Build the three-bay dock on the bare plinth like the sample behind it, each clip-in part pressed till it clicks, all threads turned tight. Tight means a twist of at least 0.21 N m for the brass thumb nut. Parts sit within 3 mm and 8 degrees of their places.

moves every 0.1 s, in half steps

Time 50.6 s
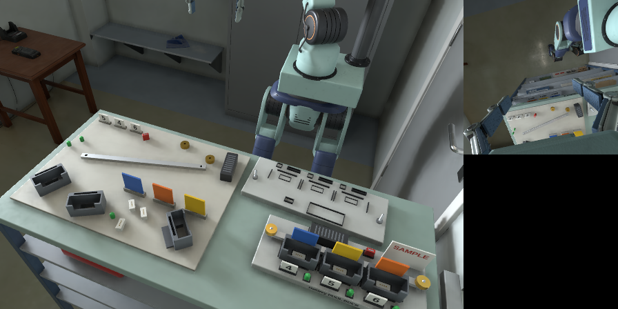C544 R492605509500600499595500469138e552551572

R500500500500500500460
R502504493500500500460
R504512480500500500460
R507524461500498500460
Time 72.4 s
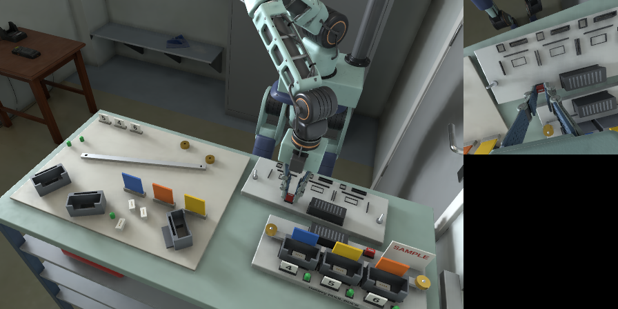C544 R548669389500600500592500460019e516561462

R500508500
hold
hold
R500506500
R500512500
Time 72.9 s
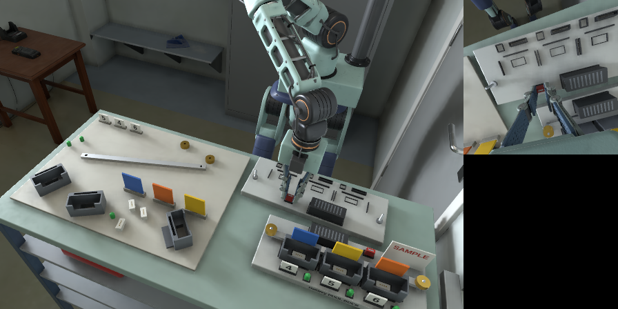C544 R548670389500600500592500460019e516561462

R500518500
R500522500
R500522500
hold
hold
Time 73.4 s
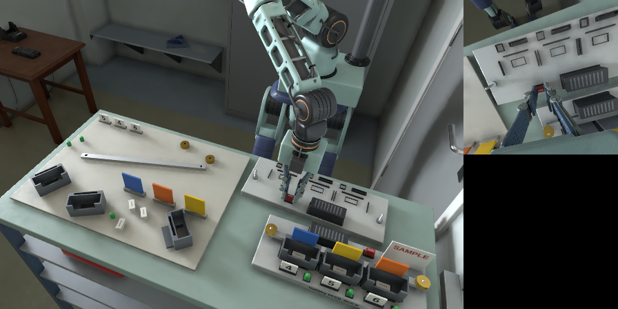C544 R548670389500600499592500460019e516561461

R500514500
R500506500
R500500500
R500496500
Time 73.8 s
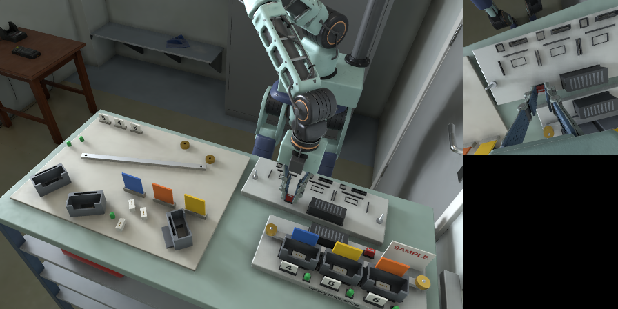C544 R548670389500600500592500460019e516561462

R500494500
hold
hold
R500500500
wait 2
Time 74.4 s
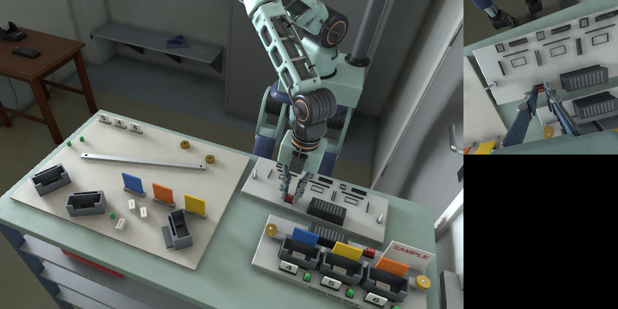C544 R548670389500600500592500460019e516561462

hold
R500500500500500500510
hold
hold
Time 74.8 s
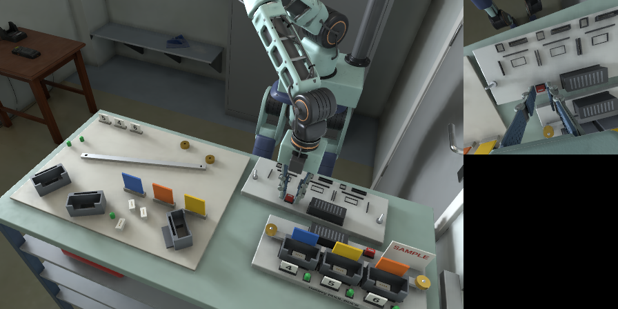C544 R548670389500600499592500460029e516561462

hold
R500494500
R500478500
R490468507
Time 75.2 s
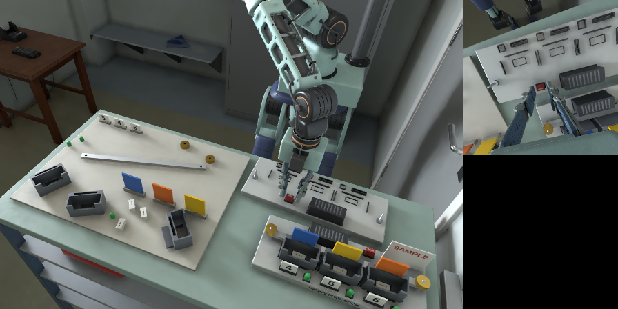C544 R548667389500600499592500460029e516560462

R464472517
R438480530
R419490539500498500500
R411496545500498500505
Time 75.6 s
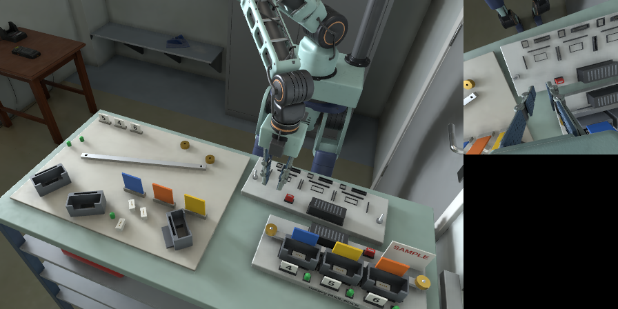C544 R534663396500600499592500461029e512557472

R408498548
R408500548501498499500
R406500546
R406502546501498501500
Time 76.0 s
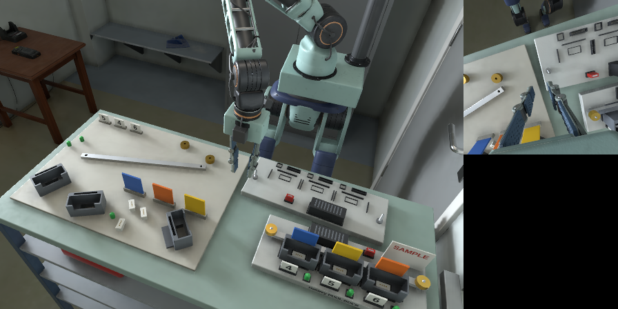C544 R513663406501600499592499462034e506558486

R408502545501498501500
R406500546
R406500546500498500500
R408500548
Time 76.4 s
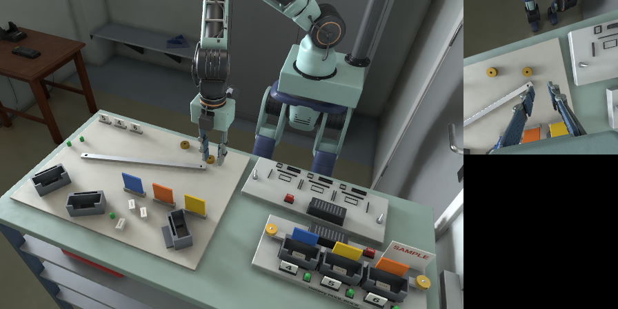C544 R493663416501600499593499463034e502560497

R409500546501498501500
R409500543501498501500
R408502545
R409506546500498500500
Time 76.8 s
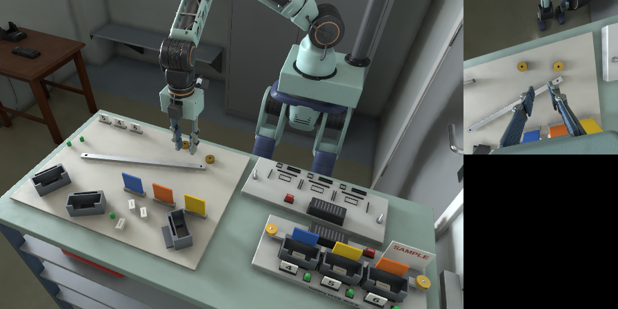C544 R473664426501600500594499465034e499565505

R415508544
R424512538
R438516530
R455518522
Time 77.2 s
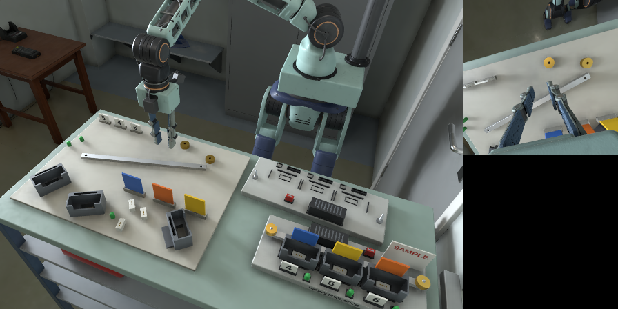C544 R458666434501600500594499465034e496570509

R473518512
R487516504
R496508501
hold
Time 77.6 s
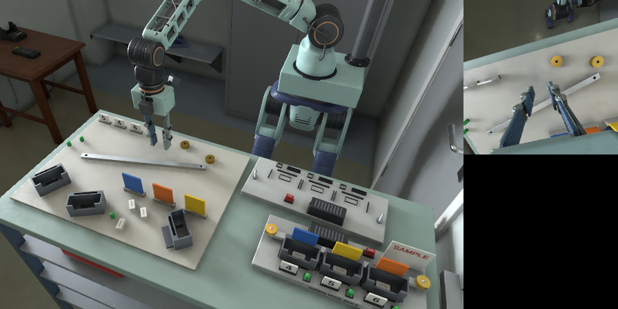C544 R455669435501600500594499465034e495573509

hold
hold
hold
B501497500
B501492500
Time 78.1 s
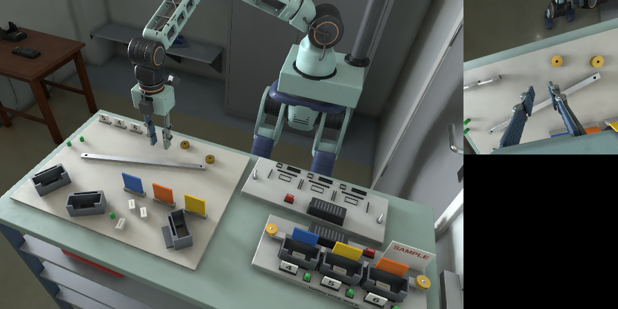C544 R454669435500600500594500465034e494573509

B502486500
B503482500
B504478500
B504474500
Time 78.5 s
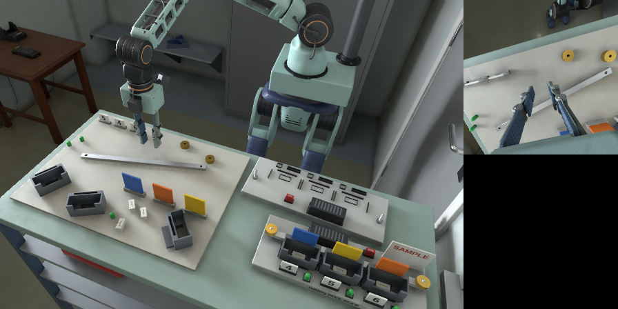C544 R446669436500600500594499465034e487573510

B505471501
B505468501
B505466500
B506464500
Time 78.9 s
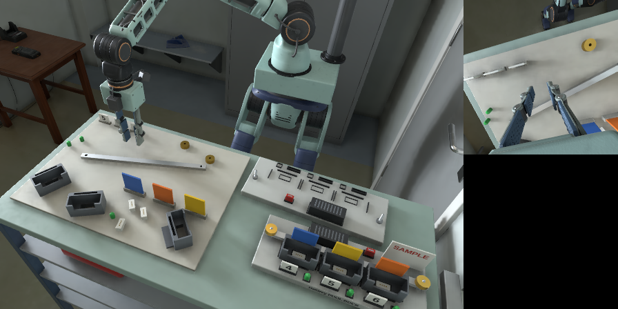C544 R432669439501600500594499465034e474573512

B506463500
B506462500
B506463500
B506463501
